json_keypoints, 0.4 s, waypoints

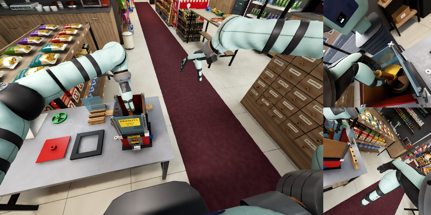R 511 -234 381, 0 0 -100, 87 49 0, 81, tips 13 -10 103, 18 89 104, 3 90 105. L 477 46 278, 13 3 -99, 96 24 13, 26, tips 13 -20 105, 17 -59 105, 3 -58 105. Base. Head -12 45. Camera 109 -19 668, 64 -14 -76, -21 -98 1
{"right": {"points": [510.6, -234.3, 501.1, 466.8, -258.9, 381.1, 554.2, -209.1, 381.1], "thumb": [12.6, -10.4, 103.3], "index": [17.8, 89.0, 104.3], "middle": [3.4, 89.6, 105.3]}, "left": {"points": [461.7, 42.4, 397.2, 499.6, 51.4, 281.4, 455.4, 40.1, 275.2], "thumb": [12.6, -19.9, 104.6], "index": [17.5, -58.7, 105.4], "middle": [3.1, -58.2, 105.0]}, "base": [0.0, 0.0, 0.000], "head": [-0.208, 0.787]}

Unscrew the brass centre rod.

{"right": {"points": [510.4, -233.1, 501.4, 466.6, -257.9, 381.4, 554.0, -208.1, 381.4], "thumb": [12.6, -10.3, 103.3]}, "left": {"points": [461.0, 41.9, 396.8, 497.2, 50.7, 280.8, 457.1, 41.3, 275.1], "thumb": [12.6, -23.9, 104.6], "index": [17.5, -55.7, 105.4], "middle": [3.1, -56.2, 105.0]}, "base": [0.0, -0.1, 0.000], "head": [-0.206, 0.787]}
